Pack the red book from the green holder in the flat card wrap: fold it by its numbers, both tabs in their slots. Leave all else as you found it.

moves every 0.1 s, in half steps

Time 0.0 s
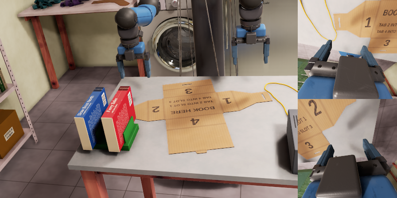C531 R469656558500600500402500518094e487612635 L574646540500600500402500518094e592611615

hold
B502496500
B507486499
B515473499
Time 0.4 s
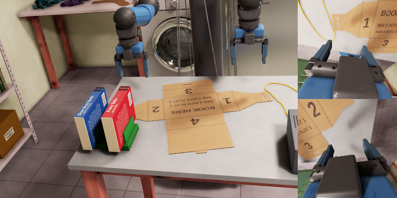C531 R466655558499600500402499518094e484612634 L571646540499600500402499518094e590611614

B521462499
B525454498
B527449497
B528449498
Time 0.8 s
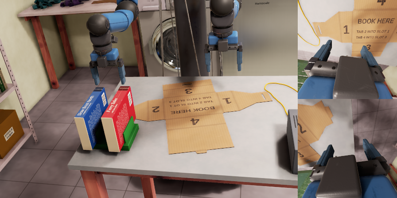C531 R441656550500600500402500518094e463612628 L545646531500600500402500518094e568611607

L502498502 B525454499
B521462499
B515472499
B508485499
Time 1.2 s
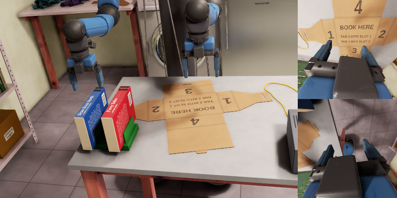C531 R423657545501600500402500519094e444612622 L528646526501600500402500519094e549611600

hold
hold
hold
hold
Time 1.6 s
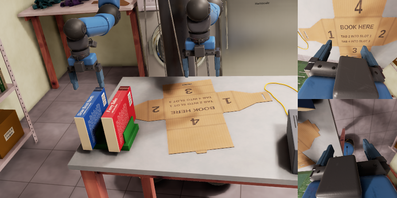C531 R425655545500600500402500519094e443612621 L530646526500600500402500519094e548611600

hold
hold
hold
hold
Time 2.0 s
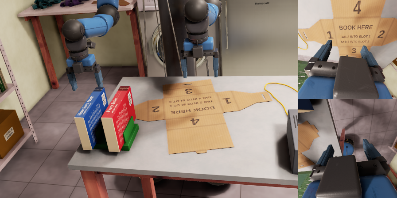C531 R423656545500600500402500519094e443612621 L528646526500600500402500519094e548611600

hold
hold
E495499
E482496
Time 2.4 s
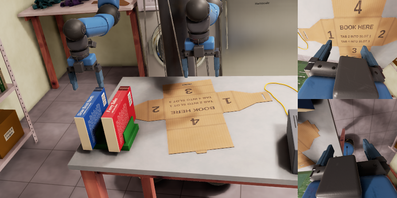C531 R424656545500600500402500519094e443612621 L529646526500600500402500519094e548611600

E470494
E471494
hold
hold
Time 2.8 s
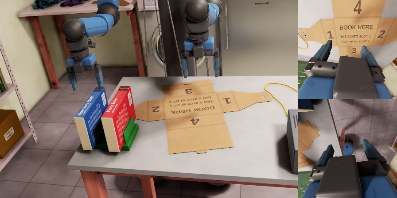C531 R424656545500600500402500519094e443612621 L528646526500600500402500519094e548611600

hold
hold
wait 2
R502498499500500500474 L500500500500500500494
R511492495496500501500 L506502500498500501500
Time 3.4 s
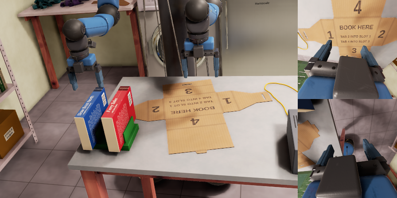C531 R424656545500600500402500519094e443612621 L528646526500600500402500519094e548611600

R523484487488500503500 L513508501494498500500
R541472476480502504500 L523516500490496501500
R557460465473502506500 L531520500486494502500
R573448457467502507500 L539526499482492501500
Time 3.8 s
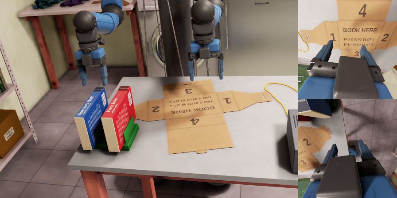C531 R434649539496598483402499520068e447614624 L534650526499600491401501515088e550614604

R581442450463502508500 L545530498480492502500
R579444440461502509500 L547532497480492502500
R572452432462502506500 L549532497478490502500
R558464419464502506500 L547532497478490502500
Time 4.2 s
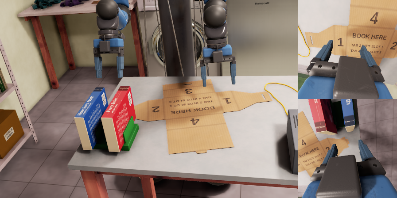C531 R451637525490589456402500522068e454615625 L545657525499597475400501508088e555619615

R544476406467502507500 L547530497478492502500
R530488394471502506500 L547530497480492502500
R520494388474502505500 L545530498480492502500
R514498396476500505500 L541526499482492501500
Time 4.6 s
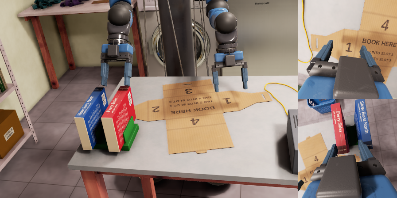C531 R457635501485578439403500524068e459609616 L555664524499592460400500502088e559622625

R511498414480500504500 L535522498484492501500
R507500438486500502500 L525516499487496499500
R502500462490500503500 L517510501492498500500
R499500482
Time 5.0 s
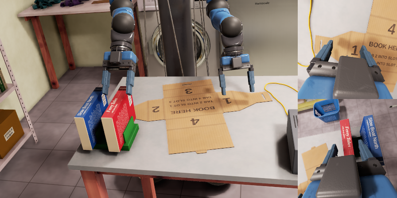C531 R459635489483571432403500524068e460603609 L560667524500588453400500499088e560623631

hold
hold
hold
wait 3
R496500501
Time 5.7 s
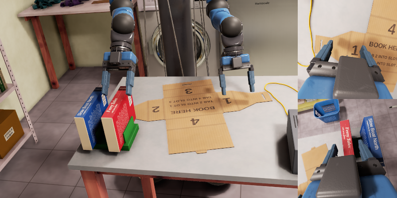C531 R459635489483571432403500523068e460603608 L560667524500588453400500499088e560623631

hold
hold
hold
R501508496
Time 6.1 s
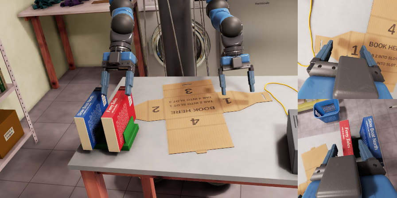C531 R458635489483571432403500523068e460603608 L560667524500588453400500499088e560623631

R499518490
R497530482498496499500
R497538476498494499460
R498536478500496500460 L500500500
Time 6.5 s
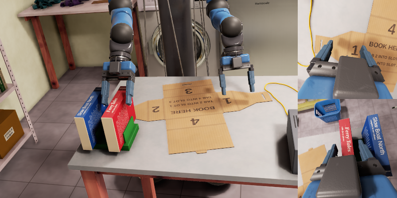C531 R458642485485570431402500521068e460601606 L560667524500588453400500499088e560623631

R498528484500498500460
R500514492
R499504498500500500460
R500500500500500500460
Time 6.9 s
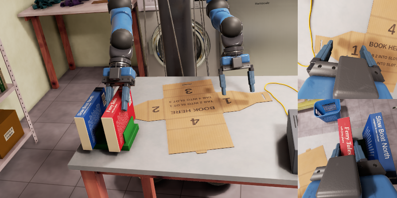C531 R458645483485570431402500521041e459599603 L560667524500588453400500499088e560623631

hold
hold
hold
hold
R502496499 L500496500
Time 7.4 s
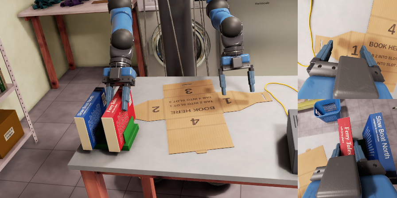C531 R458645483485570430402500521040e460599603 L560667524500588453400500499088e560623631

R502484499e498484499 L500484500e500484500
R502466499e499464498 L500468500e500466500
R499446498e498456499 L501454502e500456500
R501436502e499460502 L501446504e500458500
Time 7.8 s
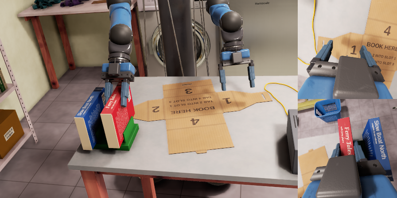C531 R458641482486571431402500520040e460593603 L560662524500588453400500499088e560617631

R501440504e499462502 L501448504e500460500
R501452504e499462502 L501458502e500460500
R499458502e499462502 L500462500e500460500
R500458500e500460500 L500460500e500460500
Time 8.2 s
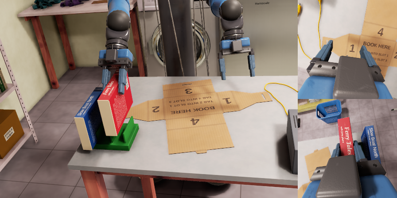C531 R458629483486571431402500520040e459584603 L560651524500588453400500499088e560609631

R500460500e500460500 L500462500e500460500
R501468502e500460500 L501470502e501460502
R501480504e500474500 Le501474502
hold
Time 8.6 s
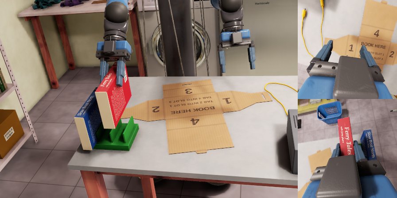C531 R458623483486571431402500521040e459576603 L560645524500588453400500499088e560601631

hold
R500496500
hold
hold
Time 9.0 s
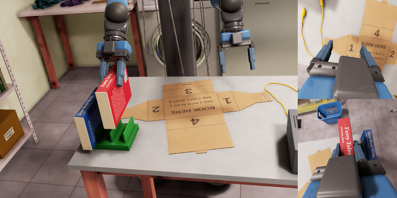C531 R458623483486571431402500520040e459576603 L560645524500588453400500499088e560601631

R500494515 L501508504
R500494529 L501520504
R504496551498496501500 L501540504
R507496569498492501500 L501560504
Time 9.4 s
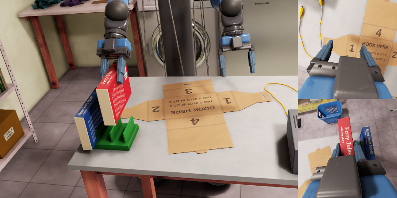C531 R458623488487570430402500519040e459582609 L560650524500588453400500499088e560601632

R513500584496484501500 L501574504
R523500589493478504500 L501578504
R532504591489470505500 L501574504
R538508589487462506500 L501564504
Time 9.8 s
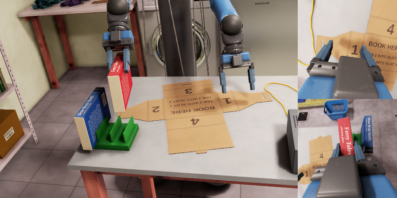C531 R463624507497567426400499503040e457594630 L560667524500588453400500499088e560601631

R543512586486458508500 L501546504
R545514579484456509500 L499530504
R548516574480454512500 L494516510499502498500
R549520569479454514500 L490512524500506500500
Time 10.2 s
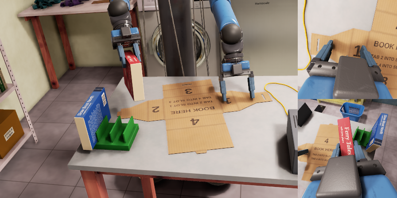C531 R472627525518558421405490471040e455601651 L560674525501588452400500499088e560601630

R548524566480454518500 L485512544502512499500
R548526566481454520500 L484512561502516499500
R548528566481456520500 L485512571502518499500
R546530566479456522500 L484512577504518499500
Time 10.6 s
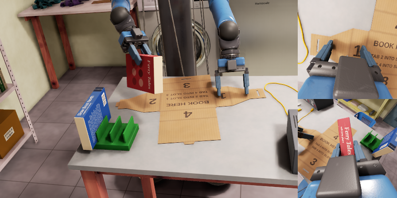C531 R483633539538550423423471443040e454602664 L556674536495587451400500510088e560602641

R546532566480458524500 L478514575504518499500
R545534564478460527500 L466514570504518499500
R545536562479462529500 L452514557504516499500
R543536563480462531500 L444514543504512499500
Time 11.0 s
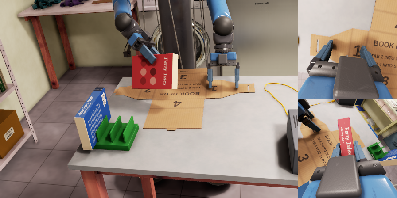C531 R493641554552548429451448430040e453602674 L549674549489587452402500522088e561602654

R539536558481466530500 L447514532
R533534551483470528500 L457514523
R525524537485478521500 L470514513504502499500
R515514525491486513500 L484514509
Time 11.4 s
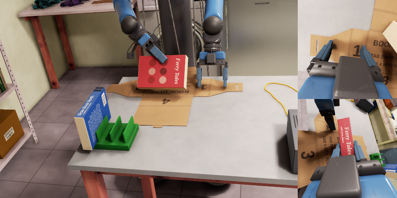C531 R500648564557550435477433429040e452601679 L540674553488587453403500524088e562602656

R507506510496494507500
R502500501
hold
hold
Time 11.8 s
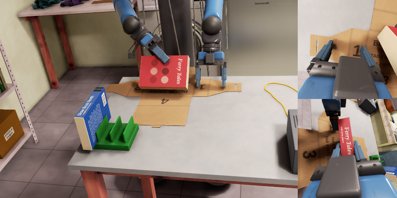C531 R502650567557551436483431430040e451601680 L539674553488588453403500525088e562602656

hold
R500498500498500501500
R500500500496498501500
R500504500
R501512498494500502500
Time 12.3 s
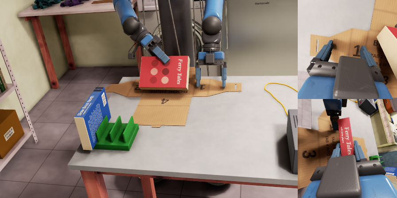C531 R502651567558550436484430431040e451601680 L539674553488588453403500525088e562602656

R503520497490498501500
R504520499490498501500
R502514499494498502500
R504510499497498503540
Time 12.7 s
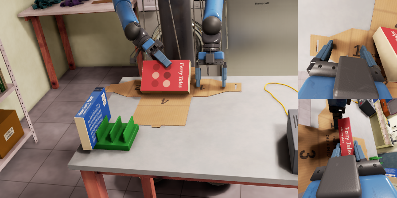C531 R503655567558548434486426434040e451601679 L539674553488588453403500525088e562602656

R501504498498500501500
hold
hold
hold
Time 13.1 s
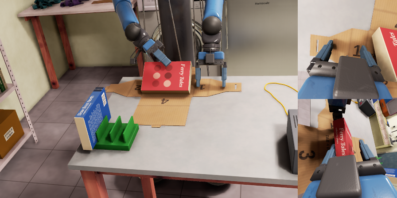C531 R503655566558547433486426435072e451601679 L539674553488588453403500525088e562602656

hold
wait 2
R500504500
R501510502504500499500
R502520506510500499500
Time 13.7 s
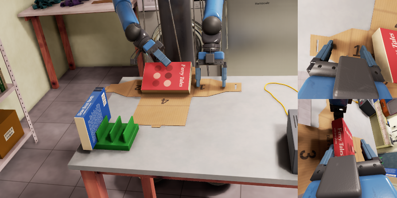C531 R503656567558548434485426434080e451601679 L539674553488587453403500525088e562602656

R503530510518500497500
R505534517522500496500
R507532523524500495500
R506526527522500496500
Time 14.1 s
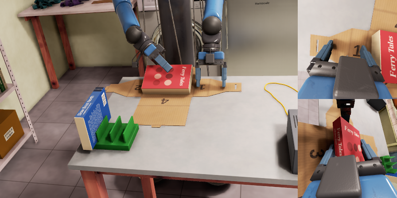C531 R504663571560555442483437424080e452601677 L539674553488588453403500525088e562602656

R506518529515500496500
R501506533512500497500
R491494534513504494500 L499512504
R472480533522512490460 L499506504
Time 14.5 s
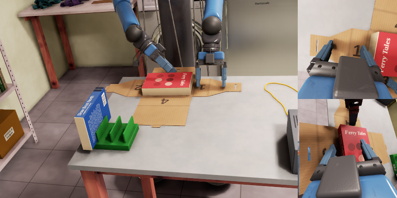C531 R504665578561559447480446418080e451601681 L539674553488588453403500525088e562602656

R444468530538522481460 L499496504504500499500
R420464525551532473460 L503484503504494501500
R405474517560538469500 L512472499507480502500
R394490509565540467500 L524476497512462507500
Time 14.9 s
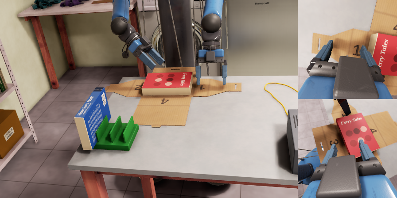C531 R488658584562565456454484413064e455600687 L540671554491589456402499518088e562602656

R387504499569540466464 L534488495515446510500
R384514493571542465500 L542500492518434512500
R383516491571542465500 L544506494520430513500
R384514493569542464500 L542506494522428512500
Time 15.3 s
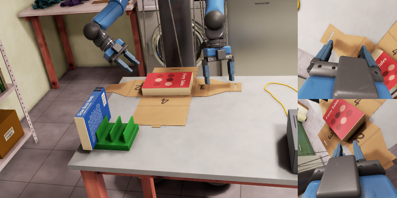C531 R463660583568567471433540437029e456602671 L549670553501594466405490471088e561602651

R382512494569542464500 L543504496522428512500
R388514494567540466500 L543502496522428512500
R400520491562536470500 L541502497520428513500
R420530489551530475500 L539502497520428513500
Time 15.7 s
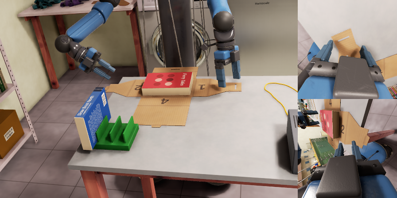C531 R439663582578560480438577488028e441600651 L558671552505599484436491424088e560602640

R445540489535520484500 L536504496520432513500
R468542490523512492500 L532502495517442510500
R483532492513508496500 L522502498512458507500
R493520498 L513500501507476504500
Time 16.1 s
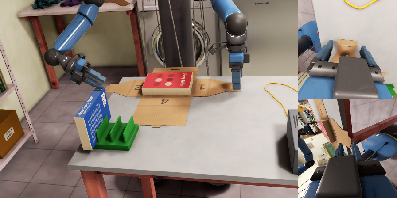C531 R431671580581556483446583511028e428594639 L565671551501600498475499403088e561601631

R498508501
L502498501500498500500
R500500500500500500500
hold
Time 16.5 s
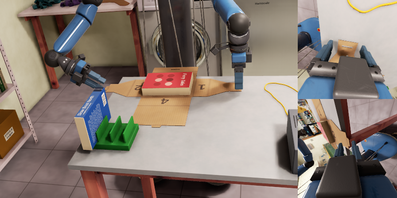C531 R431672580581556483445583511028e427593638 L566671551500600500479500402088e561601630

hold
hold
hold
hold
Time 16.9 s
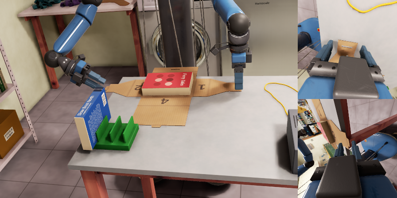C531 R431673580581556483445583511028e427593638 L566671551500600500479500402088e561601630

hold
R504502501499500498500 L500504500
R508506500499500496500 L500510500
R512510497498500494500 L499518498
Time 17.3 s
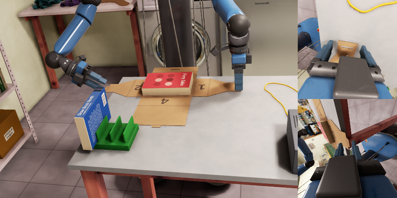C531 R432674580582554482447584511028e426592637 L566673551500600500479500402088e561601630

R513510496500500492500 L498522499
R512508499500502492500 L498518501
R508504500499502496472 L500512500502502499477
L500506500
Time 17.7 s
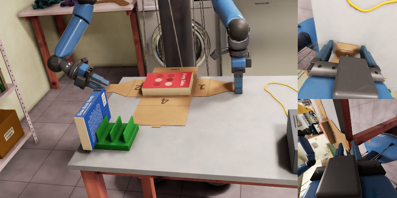C531 R434675579584550481451586511027e423589633 L566676551500600500478500402088e561600629

L500506500500500500500
hold
hold
hold
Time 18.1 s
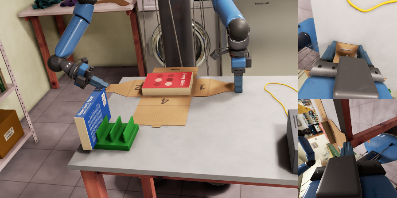C531 R434675580584550481451586511001e423590633 L565676551500600500479500402067e561600628

L501502502
R501500498503500510500 L499490502501500502500
R501498498505500519500 L499476502501500504497
R504496501506500527500 L494460502502500506500
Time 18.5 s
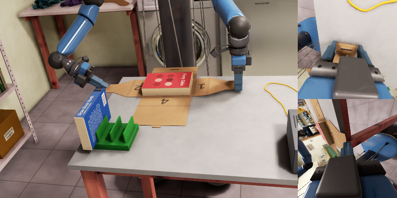C531 R434675579579559483442581512001e429594638 L565673551499600500479500402068e561601629

R505496503508500535500 L488448503503500510500
R504494501509500541500 L484440502501502512500
R506496500512500549500 L476430505502502516500
R506496500515500562500 L462416506504500522500
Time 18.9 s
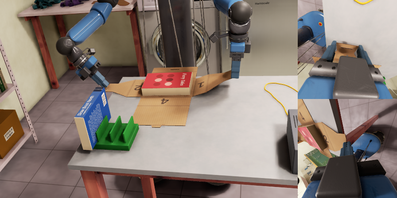C531 R434674579553584488418554518001e442600649 L561658552490599502479500402068e561601630

R508494500518500572500 L447408511506500527500
R508494500517500574500 L432410515506502529500
R506498500517500574500 L419420517507500531500
R506500500519500576500 L408432520507500531500
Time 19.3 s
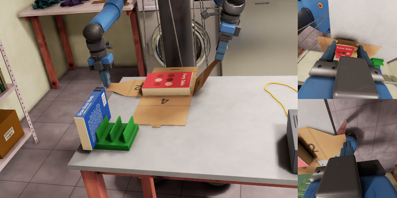C531 R435673579498600500402498521001e452602657 L546640555470595506479500402068e561600629

R504500499518500572500 L400446522507500531500
R504500499515500562500 L394460524507500533500
R504500499509500541500 L406476520507502531516
R504500499504500507500 L435488514506502529500
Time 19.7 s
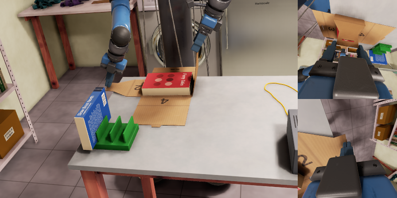C531 R436673579460591508411459519001e455601652 L526632559451586511478500402068e559601630

R500502500496500472531 L480498504501500527500
R499504502489502441500 L533506493496500524500
R497504503486502423500 L573514486493500521500
R496506501483500419500 L591524483493500519500
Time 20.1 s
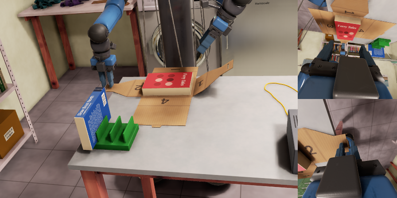C531 R435673579505600500402505521029e452601656 L535634557436577508479493402084e562601631

R496506501483500424500 L594532480494500516500
R498502499484500430500 L593540478499500513500
R496498499486500435500 L590546479504498507460
R488494501488500443500 L586548480507494502460
